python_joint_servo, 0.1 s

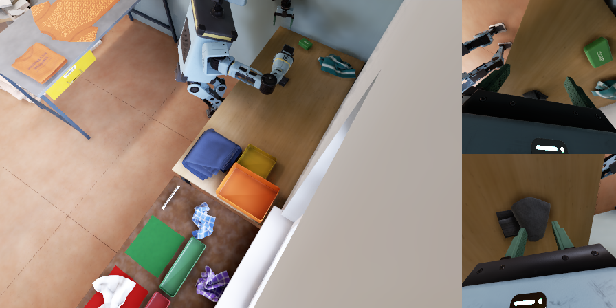R joints 105 42 -90 101 96 -84 6, 465 -179 102, -18 14 -97, -76 61 23, 51. L joints 112 30 -86 76 101 -87 -67, 574 149 180, -9 -23 -97, 93 -38 0, 110. Torso joints 436. Base. Camera -30 -1452 1725, 4 39 -92, 99 -17 -3
right.servo_j([1.838, 0.741, -1.578, 1.760, 1.679, -1.463, 0.108])
right.gripper.move(0.051)
left.servo_j([1.959, 0.531, -1.502, 1.329, 1.768, -1.525, -1.162])
left.gripper.move(0.110)
torso.move(0.436)
base.move(0.000, 0.000, 0.000)

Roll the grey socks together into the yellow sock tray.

right.servo_j([1.873, 0.732, -1.607, 1.885, 1.557, -1.465, 0.264])
right.gripper.move(0.055)
